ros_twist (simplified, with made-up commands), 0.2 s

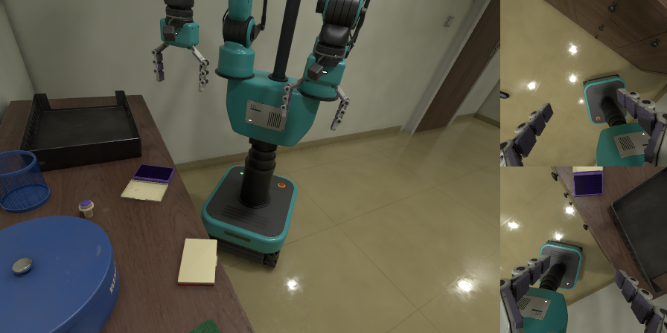R 463 -192 175, 0 0 -100, 0 -100 0, 116. L 464 174 162, 0 0 -100, 0 -100 0, 116. Camera 1098 168 435, -80 -16 -58, -29 95 14

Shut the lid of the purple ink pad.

right_twist: {linear: {x: 0.000, y: 0.001, z: -0.088}, angular: {x: 0.00, y: 0.00, z: 0.00}}
right_gripper: {position: 0.116}
left_twist: {linear: {x: -0.001, y: -0.004, z: -0.088}, angular: {x: 0.00, y: 0.00, z: 0.00}}
left_gripper: {position: 0.116}
